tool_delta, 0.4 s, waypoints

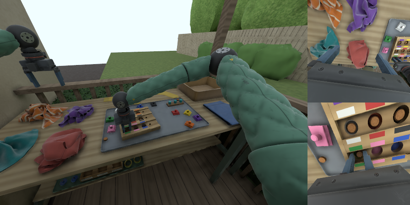R -162 474 447, 0 100 0, 92 0 39, 26. L -550 207 513, 0 100 0, 99 0 16, 110. Camera 1314, 0 53 85, 100 0 0

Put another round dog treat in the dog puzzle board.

R500501498500500500474 L500500500500500500500
